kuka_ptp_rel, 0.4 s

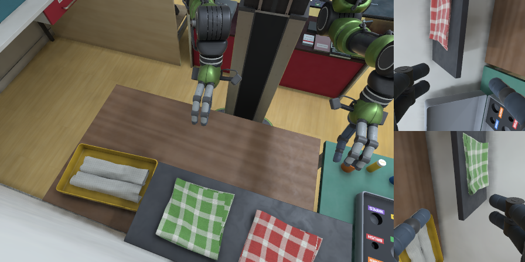R joints -22 -19 139 -4 -100 18, 448 -115 369, 86 8 -50, 51 -1 86, 71, tips 0 -45 146, 12 44 147, -12 44 147. L joints 13 -19 138 9 -101 -16, 460 245 369, 86 -13 -50, -50 2 -86, 72, tips 0 45 146, 12 -44 147, -12 -44 147. Torso joints 833. Base. Camera 762 -21 902, -45 -16 -88, -29 96 -2

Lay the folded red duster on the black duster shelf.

R: PTP_REL {A1 3.37, A2 -9.04, A3 1.03, A4 -0.24, A5 5.94, A6 -0.64}
R: GRIP(80.7)
R: SET_thumb({thumb_x 0.0, thumb_y -3.9, thumb_z 0.0})
R: SET_index({index_x 0.0, index_y 3.9, index_z 0.0})
R: SET_middle({middle_x 0.0, middle_y 3.8, middle_z 0.0})
L: PTP_REL {A1 0.47, A2 -8.55, A3 0.82, A4 -2.62, A5 6.30, A6 0.22}
L: GRIP(81.2)
L: SET_thumb({thumb_x 0.0, thumb_y 3.9, thumb_z 0.0})
L: SET_index({index_x 0.0, index_y -3.7, index_z 0.0})
L: SET_middle({middle_x 0.0, middle_y -3.7, middle_z 0.0})
